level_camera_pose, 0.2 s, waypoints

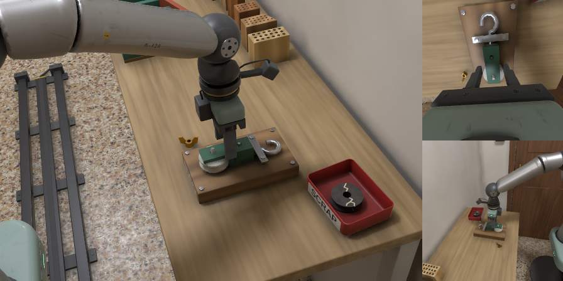R -24 631 675, 0 100 0, 30 0 -96, 48. Camera 1552, -5 68 73, 100 8 0
R494658419500600500530500404048

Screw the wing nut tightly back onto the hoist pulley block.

R492653421500600500530500405048
